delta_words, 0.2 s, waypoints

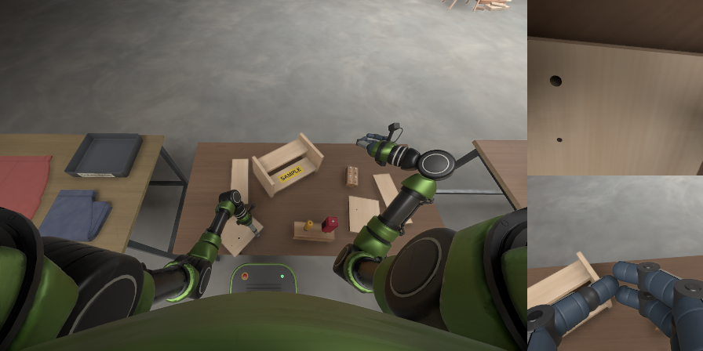R 368 530 453, 0 53 85, 100 0 0, 0, tips 0 -6 141, 12 7 144, -12 7 144. L -94 996 276, 1 100 0, 73 0 -68, 126, tips 0 89 137, 12 -88 137, -12 -89 137. Base. Head 0 60. Camera 1005, 0 87 50, 100 0 0

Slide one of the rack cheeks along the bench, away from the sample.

R right 0 tipaway 0 open 13t500490504i500507503m500507503 L left 30 down 1 away 3 ccw 13t500491505i500509505m500510505 B500500500 E499500
